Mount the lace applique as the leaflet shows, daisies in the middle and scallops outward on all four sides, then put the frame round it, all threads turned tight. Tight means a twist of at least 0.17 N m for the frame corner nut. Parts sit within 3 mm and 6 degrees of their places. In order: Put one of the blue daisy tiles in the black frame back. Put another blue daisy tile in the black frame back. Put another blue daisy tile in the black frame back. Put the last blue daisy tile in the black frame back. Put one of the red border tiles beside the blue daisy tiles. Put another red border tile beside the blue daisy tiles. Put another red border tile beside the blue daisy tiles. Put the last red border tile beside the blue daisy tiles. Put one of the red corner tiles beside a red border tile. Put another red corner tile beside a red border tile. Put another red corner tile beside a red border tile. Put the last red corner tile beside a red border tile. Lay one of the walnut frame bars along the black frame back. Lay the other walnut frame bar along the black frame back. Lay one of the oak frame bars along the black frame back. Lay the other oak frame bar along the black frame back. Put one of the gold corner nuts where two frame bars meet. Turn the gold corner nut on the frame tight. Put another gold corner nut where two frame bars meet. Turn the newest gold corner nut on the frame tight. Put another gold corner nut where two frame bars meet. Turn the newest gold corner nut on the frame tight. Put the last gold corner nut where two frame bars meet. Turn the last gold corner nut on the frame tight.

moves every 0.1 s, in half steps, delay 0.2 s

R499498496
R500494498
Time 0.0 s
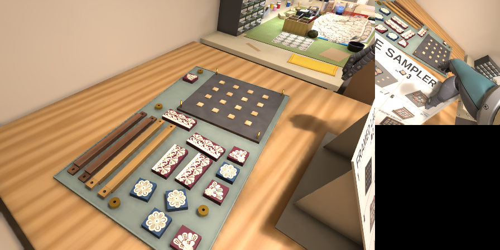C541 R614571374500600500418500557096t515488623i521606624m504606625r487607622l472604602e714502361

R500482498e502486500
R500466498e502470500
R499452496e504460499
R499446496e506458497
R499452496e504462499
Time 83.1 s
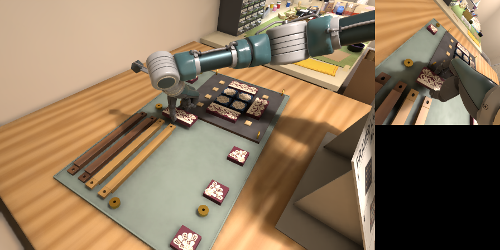C541 R496615400498600497549504587043t515518624i524576625m507576625r490541558l479541552e566555399

R550480556500430500500
R550492556500428500500r500502499
R548498554500430500500e599470574
R545498552500430500500e597464564
R543496553500428500500e602462555
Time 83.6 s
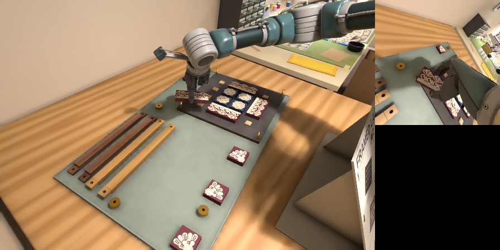C541 R506608413500600497498503600043t515518624i524576625m507576625r490542556l478542551e585551418

R546500554500428500500e605462547
R548504556500430500500
R550510558500434500500
R541518549500444502500
R529528533500458502500
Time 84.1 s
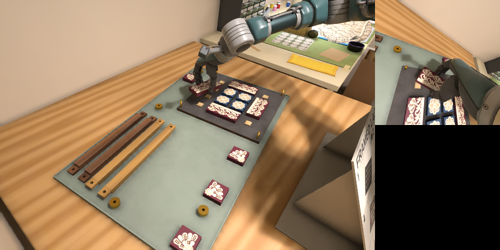C541 R520609429503600498432504573043t515518624i524576625m507576625r490543556l478542551e617539434

R514528516500474502500
R507518507
R504508501
hold
hold
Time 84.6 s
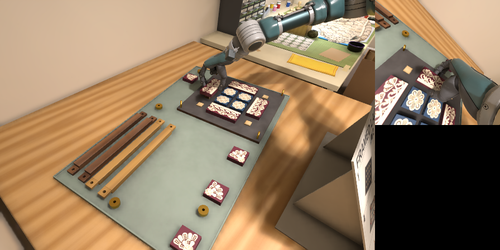C541 R525615436502600499415503552043t515518624i524576625m507576625r490543556l478542551e623537434

hold
R500498498
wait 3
R500506500502500498500
R500514500506500497500
R500516500
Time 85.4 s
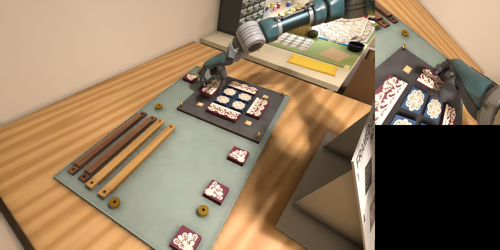C541 R525615437503600499415503553043t515518624i524576625m507576625r490543556l478542551e623538434

R502514498
R502512498
R502508498
R500504498
hold
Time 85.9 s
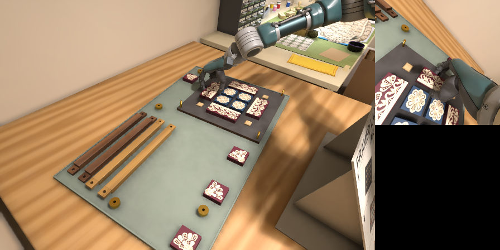C541 R525619437504600501415503553043t515518624i524576625m507576625r490543556l478542551e621539434

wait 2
Rt501506499i500497499m500497499
R500496498t499500500i500499500m500499500
R498496500t500499500i500501500m500501500
R498492500t500499500i500502500m500502500
R500478498t500499500i500503500m500503500
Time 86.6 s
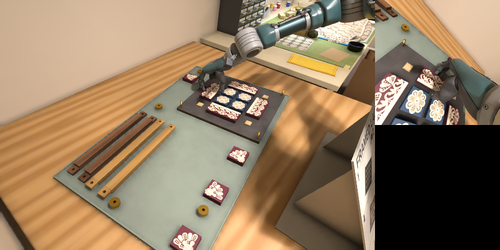C541 R525620437504600501415503553046t515515624i524577625m507577625r490543556l478542551e621540434

R499464494500498500500t500499500i500503500m500503500
R501456476500490500500t500498500
R499458450500482502500r500499502l500499504
R497470420500472502500t500499500r500498506l500499503e502490502
R496488396500464502500r500499504l501498506e494496501
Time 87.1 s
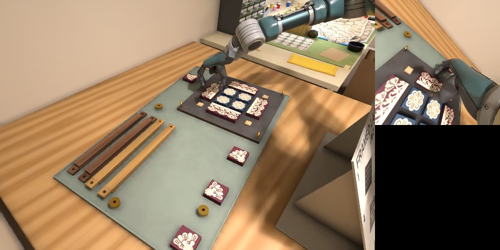C541 R524611432503600501412502547052t515513624i524580625m507580625r490543556l478541552e623537435

R494498382500458502500r500498506l501499504e486506498
R494500380500452502500r500499505l500500503e481510496
R496500377499448504500r500498503l500500502e479508497
R496500377499444504500r500500502
R496500379498442502500
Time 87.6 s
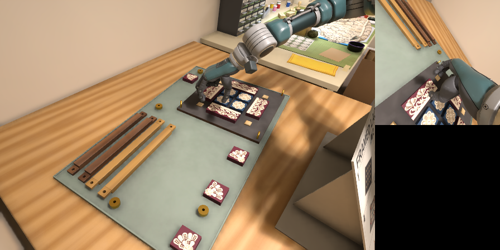C541 R523610402500600502400499508052t515513624i524580625m507580625r490540565l478540558e619538434

R496500379498440502500l501500501
R496498379497442504500
R496498377497442504500
R496500377498444502500e433508481
R494500380498446502500e424502476
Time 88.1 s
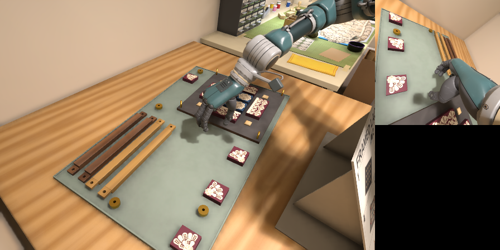C541 R522610370496600499411496455052t515513624i524580625m507580625r490540566l479539560e607541431

R494500382496450501500
R495500386496456501500
R496504398498464502500
R499510413498472502500
R500520437498480500500
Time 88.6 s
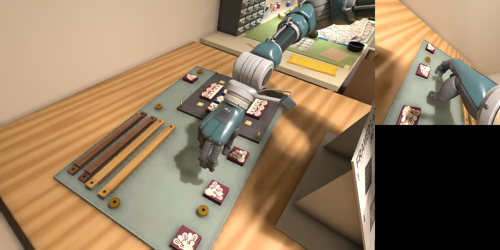C541 R520610340496600496438494421052t515513624i524580625m507580625r490540566l479539560e587544422

R499528462498486500500
R500524482498492500500
R501512492
hold
R501500496
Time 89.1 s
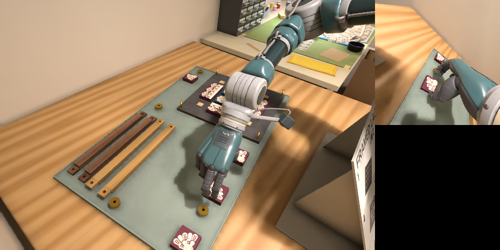C541 R520615330496600494448493415052t515513624i524580625m507580625r490540566l479539560e581548417

hold
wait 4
R504512499
R506522501502500500500
R504526501
R502522498
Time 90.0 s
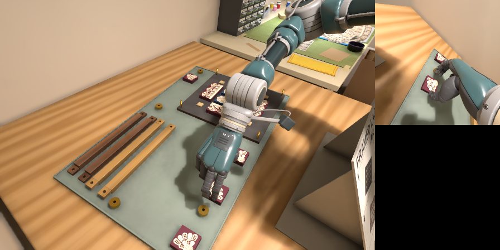C541 R520616330496600494448493415052t515513624i524580625m507580625r490540566l479539560e581548417

R501516496
R502510498
Re496496501
hold
R500498498
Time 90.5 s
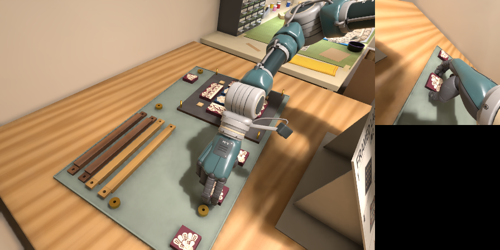C541 R521622330496600494448493415052t515513624i524580625m507580625r490540566l479539560e581550416

hold
Rt500503500i500497500m500497500
Rt500509500i500492500m500492500
Rt500502500i500499500m500499500
Rt501505499i500499500m500498499r500500499l500500499
Rt501510499i499497500m499497499r500500497l500500497
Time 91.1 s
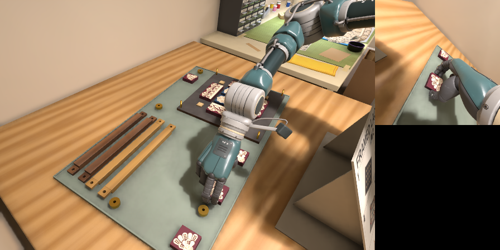C541 R521622330496600494448493415046t515516624i524577625m507577625r490540566l479539560e581550416

Rt501511499i499495500m499495499
Rt500511499i499493500m500494499r500500497l501500497
Rt500511498i500493499m500493499r500500497
Ri500493499r500500497l501501498
Rr500500497l500500498
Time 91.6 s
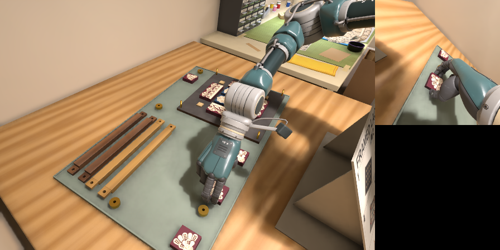C541 R521622330496600494448493415044t515518624i523577626m506577625r490540563l479539556e581550416

R502496498
R502478498t501512498r500501497l500500498
R502456502500504500500
R513442519500518500500
R526440543500534500500r499501499l500501499
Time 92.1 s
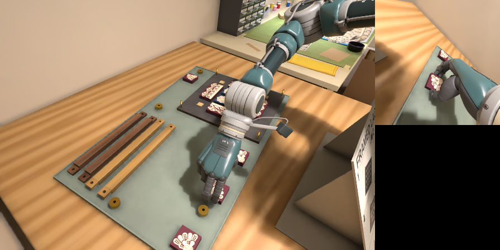C541 R521620330496600494448493415043t515517624i524576626m506576625r490540559l479540553e581549417

R542458575500552500500
R553482598500566500500
R556496604500574500500r500501499l500501499
R554500600502578500500
R551502596502580500500
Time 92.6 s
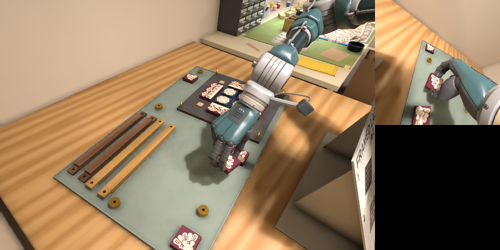C541 R530608349494600496417493445043t515517624i524576626m506576625r490542557l478541552e607548429

R549502596500580500500
R552500600500578500500e572478511
R554502602502576498500e560470510
R549508594502566498500
R543516583502554500500
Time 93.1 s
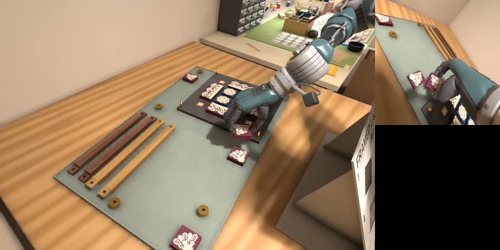C541 R543608377492600501401492515043t515517624i524576626m506576625r490542556l478542551e629544432

R532528558502540500500
R519534534502526500500
R508528513500514498500
R505516505
hold
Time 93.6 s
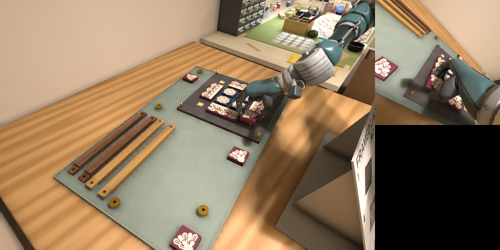C541 R551614394494600504415493552043t515517624i524576626m506576625r490542556l478542551e635543432

hold
hold
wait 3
R501502496500500502500
R499508494501500504500
R499512496501500504500
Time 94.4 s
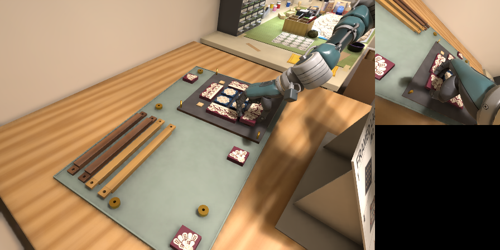C541 R552615394494600503415493552043t515517624i524576626m506576625r490542556l478542551e635543432

R502512498
R502512498
R500508498
R500504498
hold
